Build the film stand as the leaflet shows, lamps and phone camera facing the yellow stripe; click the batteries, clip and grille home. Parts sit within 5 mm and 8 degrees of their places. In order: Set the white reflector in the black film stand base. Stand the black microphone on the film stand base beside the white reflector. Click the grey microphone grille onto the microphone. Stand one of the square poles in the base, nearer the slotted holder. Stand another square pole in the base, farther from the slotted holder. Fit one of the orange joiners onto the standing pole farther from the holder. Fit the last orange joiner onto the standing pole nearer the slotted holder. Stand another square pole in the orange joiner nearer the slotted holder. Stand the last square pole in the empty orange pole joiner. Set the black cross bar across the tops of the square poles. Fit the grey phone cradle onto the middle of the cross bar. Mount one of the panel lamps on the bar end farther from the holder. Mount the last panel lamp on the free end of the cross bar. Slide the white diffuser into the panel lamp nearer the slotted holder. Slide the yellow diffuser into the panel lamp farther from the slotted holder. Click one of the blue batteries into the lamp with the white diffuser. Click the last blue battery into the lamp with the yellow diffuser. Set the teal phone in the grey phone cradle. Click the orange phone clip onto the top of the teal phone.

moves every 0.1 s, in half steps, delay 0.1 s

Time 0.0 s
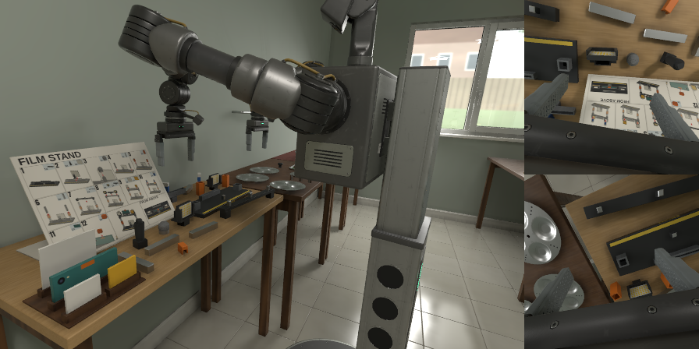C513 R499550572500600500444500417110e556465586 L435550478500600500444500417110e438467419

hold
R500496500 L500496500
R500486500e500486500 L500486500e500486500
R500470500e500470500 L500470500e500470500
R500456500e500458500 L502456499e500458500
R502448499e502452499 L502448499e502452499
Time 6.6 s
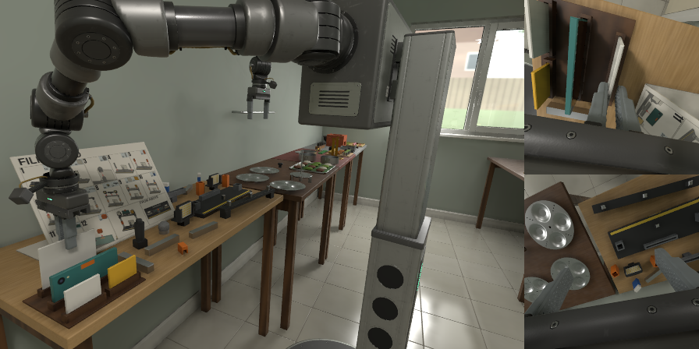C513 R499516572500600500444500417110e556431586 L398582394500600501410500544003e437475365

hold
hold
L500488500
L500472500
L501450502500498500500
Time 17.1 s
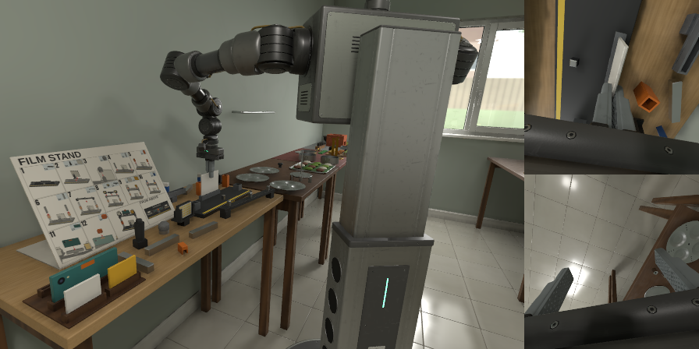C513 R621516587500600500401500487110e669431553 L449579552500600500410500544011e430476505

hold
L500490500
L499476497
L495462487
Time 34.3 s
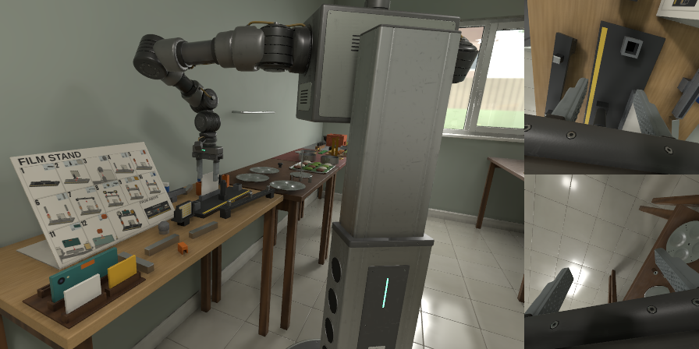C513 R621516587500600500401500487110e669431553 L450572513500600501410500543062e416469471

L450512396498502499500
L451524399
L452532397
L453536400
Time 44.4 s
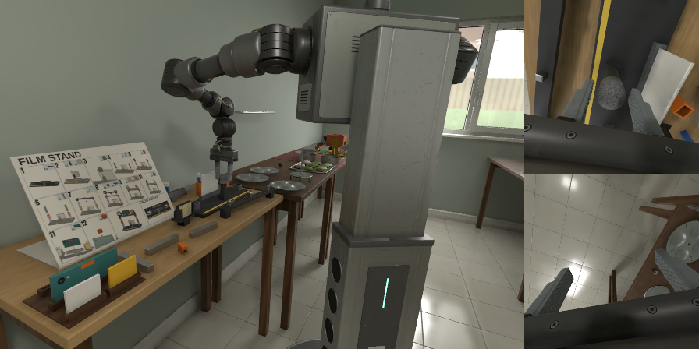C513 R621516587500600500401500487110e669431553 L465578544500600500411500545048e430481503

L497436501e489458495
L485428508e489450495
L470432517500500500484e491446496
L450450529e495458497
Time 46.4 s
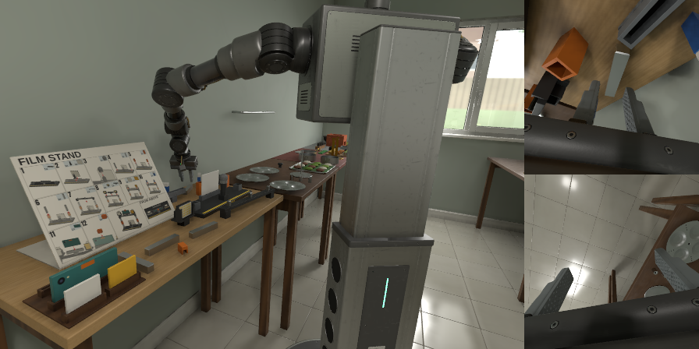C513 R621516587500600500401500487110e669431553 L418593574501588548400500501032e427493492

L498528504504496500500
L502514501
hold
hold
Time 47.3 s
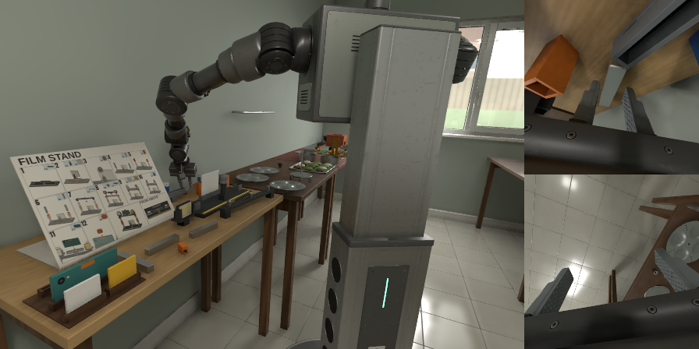C513 R621516587500600500401500487110e669431553 L418598574500587550400500500032e430498493

L500526500
L500520500
hold
hold
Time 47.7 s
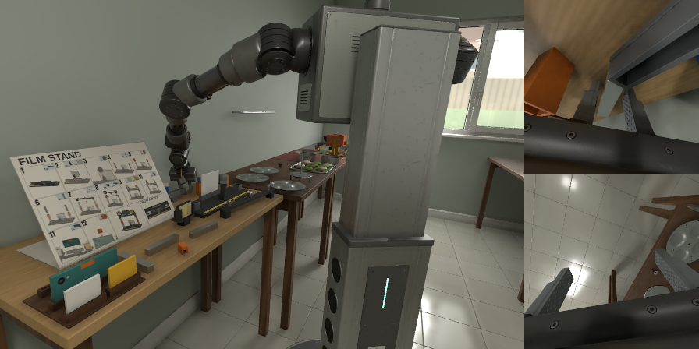C513 R621516587500600500401500487110e669431553 L418603574500587550400500500032e432501495

L499500497
L501500498499500502468
hold
hold
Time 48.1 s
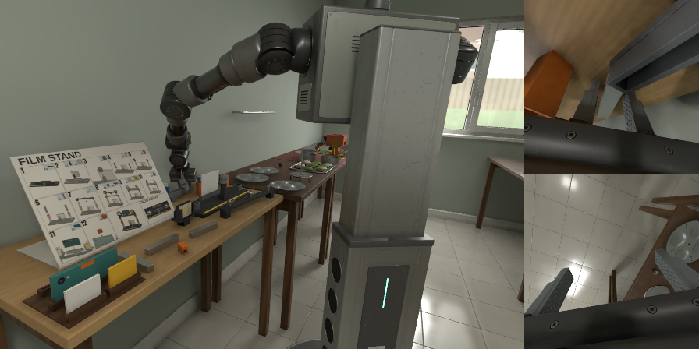C513 R621516587500600500401500487110e669431553 L418603574500587550400500500027e432500495

hold
hold
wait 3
L500490500
L500476500500502500500
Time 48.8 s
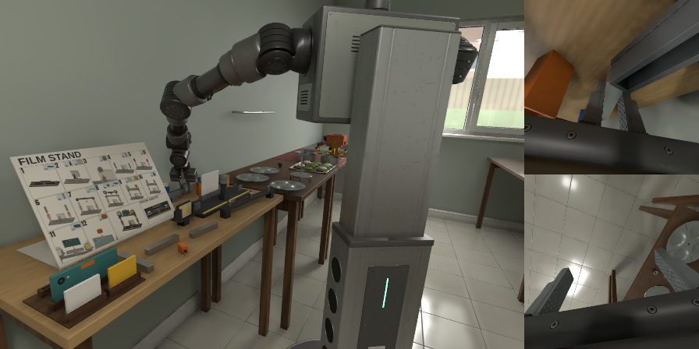C513 R621516587500600500401500487110e669431553 L418603574499587550400499500019e432500495

L500460500498508499500
L503450499494518499500
L502442496487528500500
L504444495483538503500
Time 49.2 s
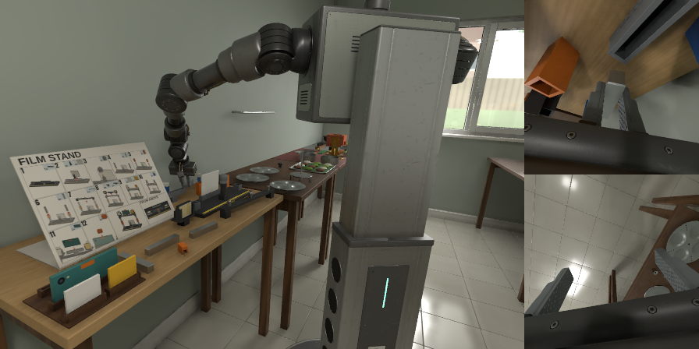C513 R621516587500600500401500487110e669431553 L418593574505589545401500511019e429493494

L504450495480544504500
L504452495479550507500
L503454493478552509500
L502454492480552510500
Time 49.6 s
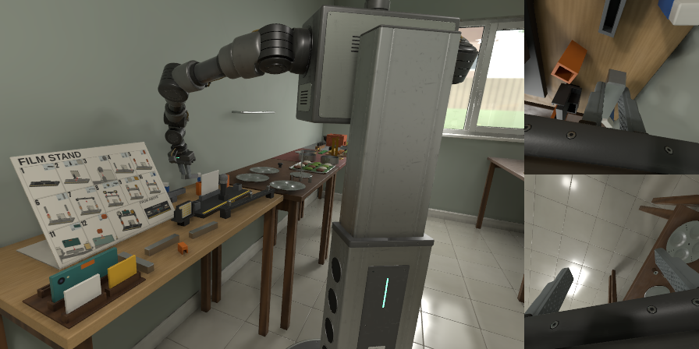C513 R621516587500600500401500487110e669431553 L419584573513595529410499544019e430484502

L501454494479552512500
L500452496480552515500e535452557
L498452495483552516500e529454551
L497454492485552517500e524462538
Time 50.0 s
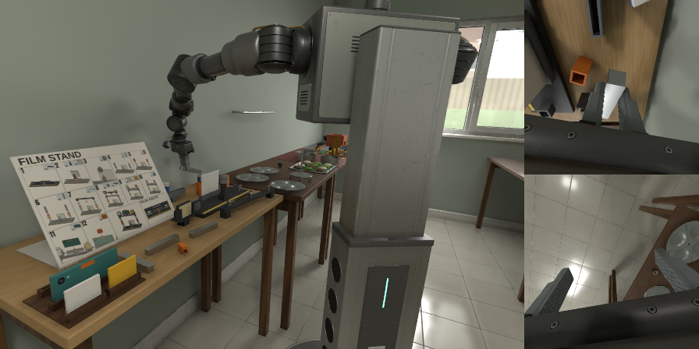C513 R621516587500600500401500487110e669431553 L419574571512599512432499573019e436475513

L500462487487552518500e515472525
L501470480486552520500e508480511
L502480472490550522500e489480490
L504488464492550521500e476474480
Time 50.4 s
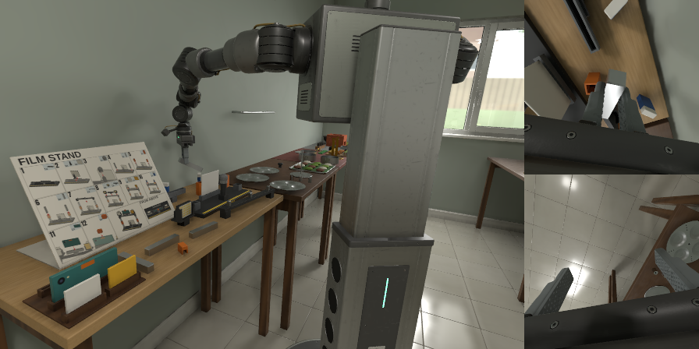C513 R621516587500600500401500487110e669431553 L419567567498600500467499595019e437470515

L506494456494550522500
L508496455494550522500
Re500500500 L508498455499552521500e466494455
L507498457499550521500e466506446
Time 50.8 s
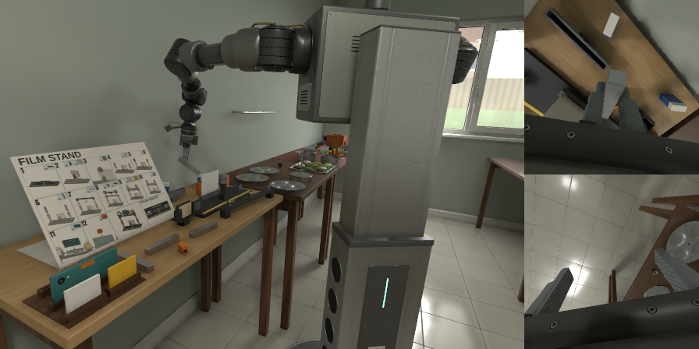C513 R621516587500600500401500487110e669431553 L420567559484599500499500600019e431465507

L507498459503550521500e463504442
L506498461505552522500
L508498460506550520500
L510498460508550520500
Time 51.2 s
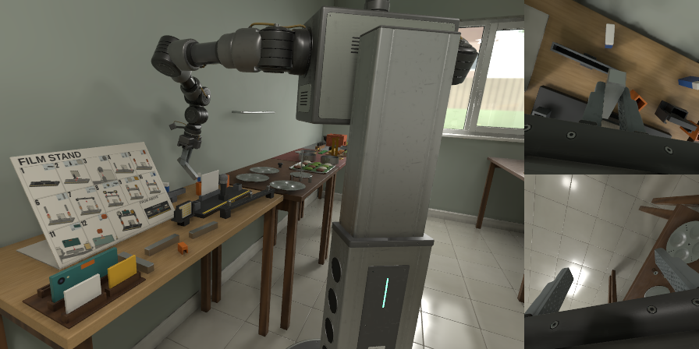C513 R621516587500600500401500487110e669431553 L422566550469594513539500592019e425465496

L512500461511550519500e468512424
L509498462511552519500e467516416
L509498462514552518500
L514500462515552516500
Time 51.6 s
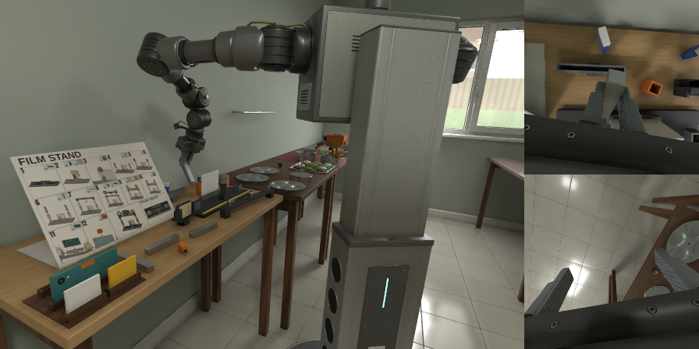C513 R621516587500600500401500487110e669431553 L424566543465589531567500574019e418468479

L516500461518550513500
L516498461519550511500
L516498461521552512500
L517498464522552510500
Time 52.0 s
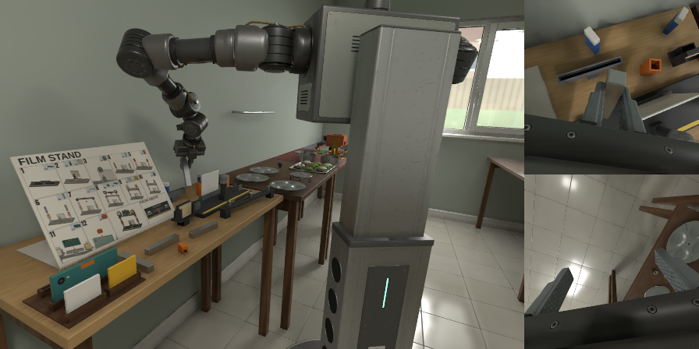C513 R621516587500600500401500487110e669431553 L427566535472581552589500546019e415470456

L518498462523552507500
L518496462524552505500
L520496463525554503500e503490448
L521496461523554502500e502488468
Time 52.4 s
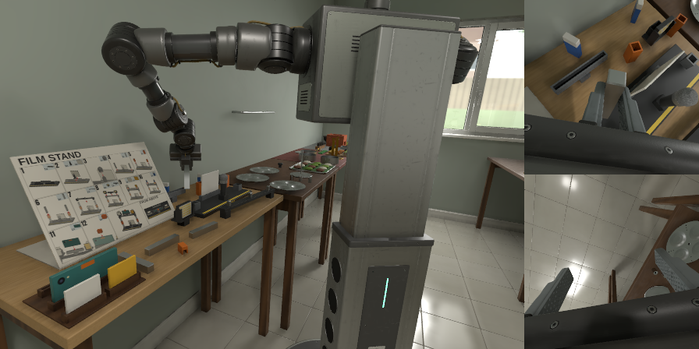C513 R621516587500600500401500487110e669431553 L431566527492570571599499512019e415469441

L522496459524552501500e500490482
L523500458523552498500e499496493
L522504459521550497500e497504505
L521508461520546496500
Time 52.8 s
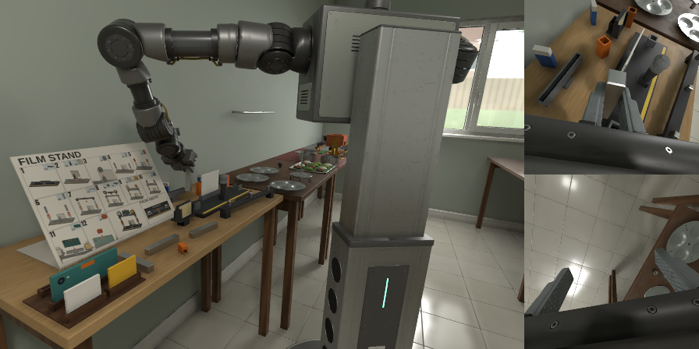C513 R621516587500600500401500487110e669431553 L435565519520557579597500475019e416468438

L519516469514536494500
L514524476510526494500
L509524486506514496500
L503520495503506499500
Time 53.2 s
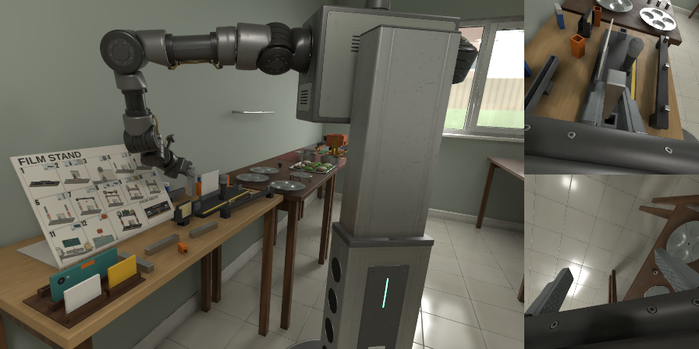C513 R621516587500600500401500487110e669431553 L438569513538550578590500456019e415473444

L501512498
hold
hold
hold
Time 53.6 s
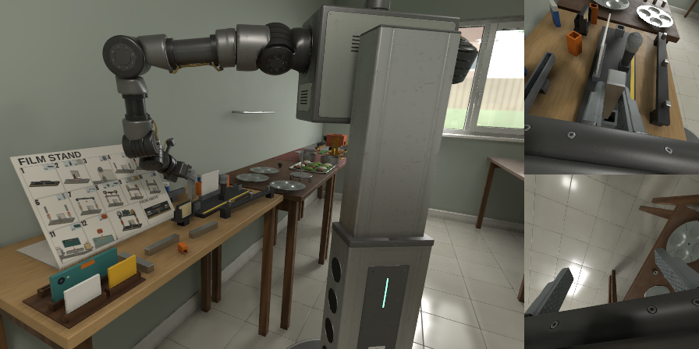C513 R621516587500600500401500487110e669431553 L438571513538550578590500456019e415474445

L508502497502500501500
L514506494
L517508493
L517506493
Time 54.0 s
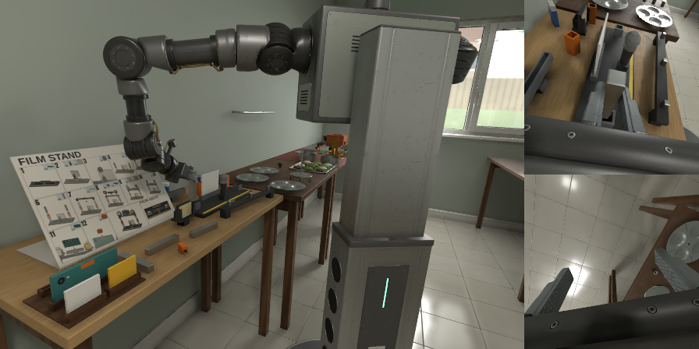C513 R621516587500600500401500487110e669431553 L441572512538549578590500456019e415475446

hold
hold
L501500498
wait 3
L501504498499500502500
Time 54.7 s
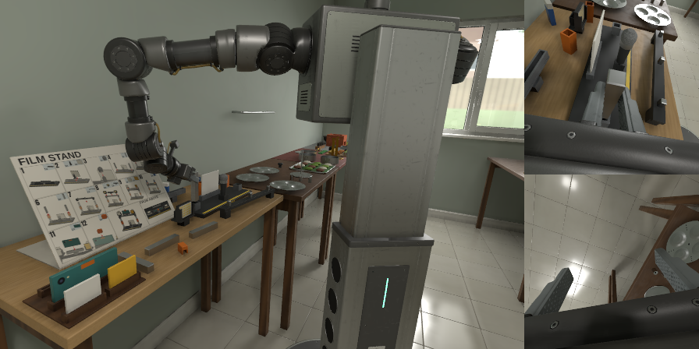C513 R621516587500600500401500487110e669431553 L442573511538549578590500456019e415476446

L501506498
L501508498
L500510500e503512499
L500512500
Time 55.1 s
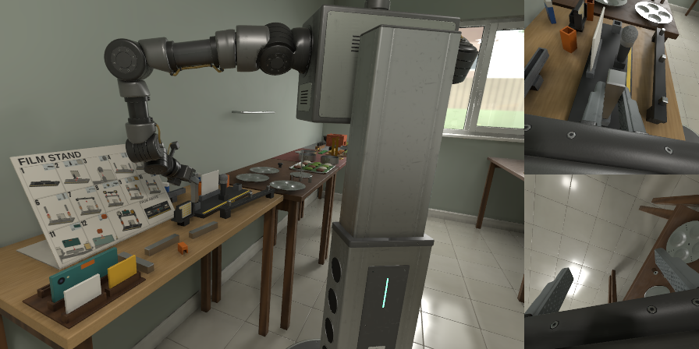C513 R621516587500600500401500487110e669431553 L442575511538550578590501456019e416477446

L501510498
L500508500
L500510500
L500510500
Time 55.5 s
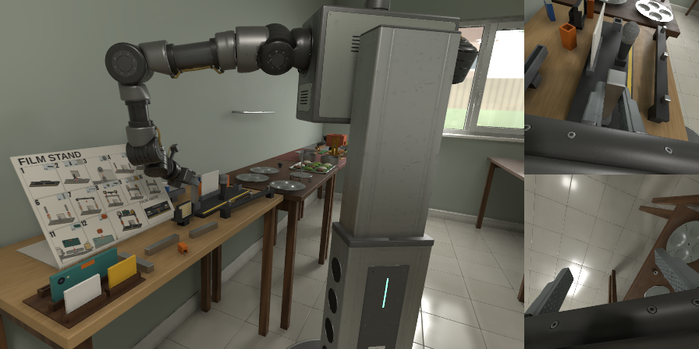C513 R621516587500600500401500487110e669431553 L442577511538550578590501456019e416479447

L500510500
L500510500
L500510500
L500510500
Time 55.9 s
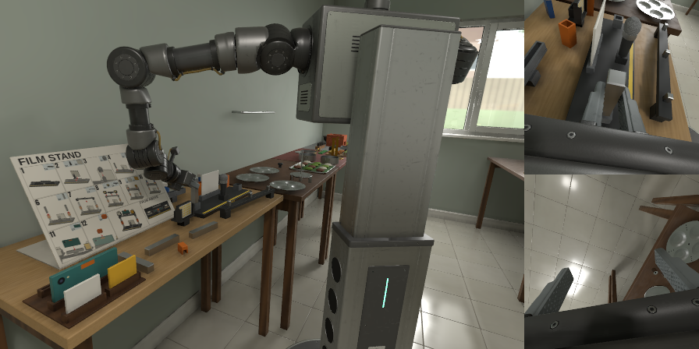C513 R621516587500600500401500487110e669431553 L442579511538550578590501456019e416481448

L502510501
L502510501
L500510500
L500510500
